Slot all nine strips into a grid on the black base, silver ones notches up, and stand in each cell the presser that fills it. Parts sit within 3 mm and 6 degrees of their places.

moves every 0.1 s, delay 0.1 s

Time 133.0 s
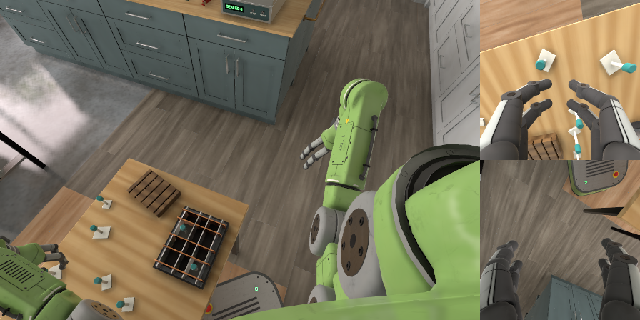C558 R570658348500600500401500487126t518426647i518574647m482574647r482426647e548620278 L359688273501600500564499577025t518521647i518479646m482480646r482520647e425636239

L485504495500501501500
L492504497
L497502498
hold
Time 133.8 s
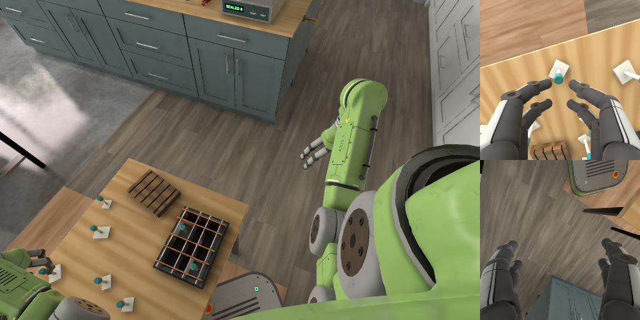C558 R570658348500600500401500487126t518426647i518574647m482574647r482426647e548620278 L353690271500600500565500576025t518521647i518479646m482480646r482520647e422635239

L499507497
L499511497500499501500
L500512498
L501511500
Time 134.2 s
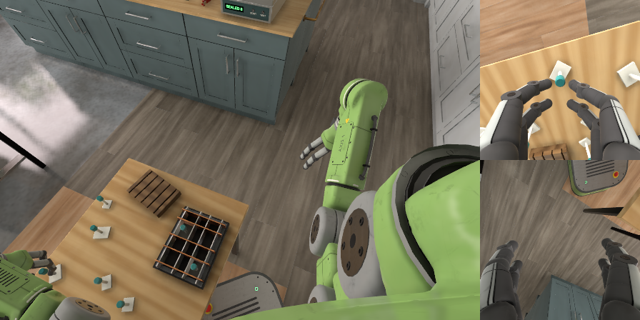C558 R570658348500600500401500487126t518426647i518574647m482574647r482426647e548620278 L352694271500600500564500577025t518521647i518479646m482480646r482520647e422637239

L500508500t500496500i500502500m500502500r500497500
L501505499500500500500t500494500i500505500m500505500r500495500
L500502499t500494500r500495500
Lt500494500i500505500m500505500r500495500
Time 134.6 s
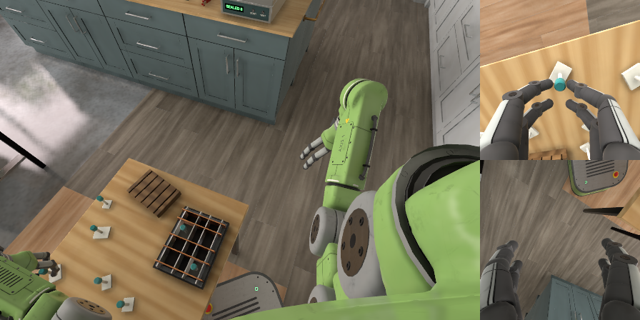C558 R570658347500600500401500487126t518426647i518574647m482574647r482426647e548620278 L352697271500600500564500577017t518515647i518483646m482483647r482516647e422637239

Li500505500m500505500r500496500
L501499499t500494497i500508497m500507497r500493497
Lt500486493i500521490m500518491r500481491
L501499499t500482491i500526487m500522489r500478488
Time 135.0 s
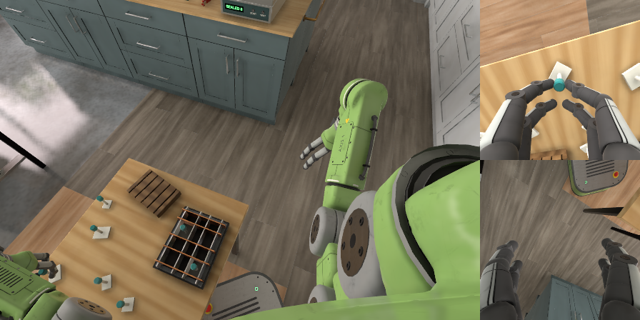C558 R570658348500600500401500487126t518426647i518574647m482574647r482426647e548620278 L352697271500600500564500577012t518513647i518485646m482493643r482507644e423637239

L500494500t500484492i500523489m500515493r500485492
L500486500t500483492i500524489m500514493r500486493
L501474499
L502466499
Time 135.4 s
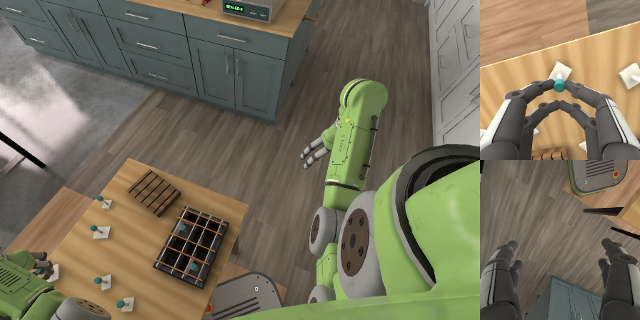C558 R570658347500600500401500487126t518426647i518574647m482574647r482426647e548620278 L352692271500600500564500577011t518512646i518485646m482494643r482505643e423636239

L506463502500499500500
L515466506500497499500
L531474513500493499500
L545482519500489499500
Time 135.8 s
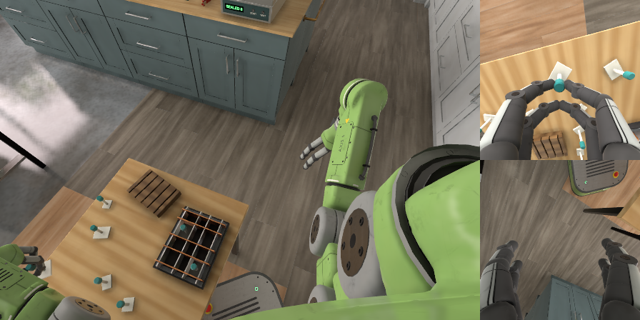C558 R570658348500600500401500487126t518426647i518574647m482574647r482426647e548620278 L358679274499600500560500580011t518512646i518485646m482494643r482505643e426633239

L555488523500487499500
L559490523500487499500
L561493522500487499500
L562494521500486499500t500484493i500523490m500513494
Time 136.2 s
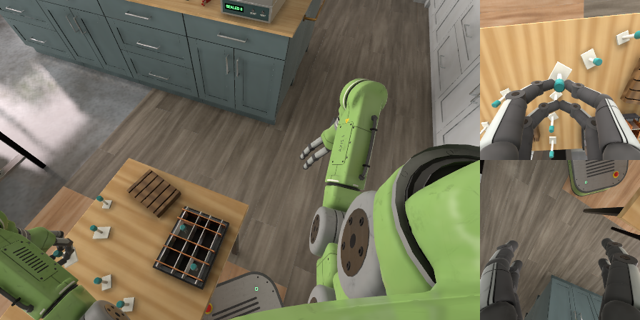C558 R570658347500600500401500487126t518426647i518574647m482574647r482426647e548620278 L381674283499600500545500589011t518512646i518485646m482494643r482505643e438634235

L562496518500486499500
L563497517500486499500
L564498514500486499500
L564499512500486498500t500485493i500522490m500512494r500488494
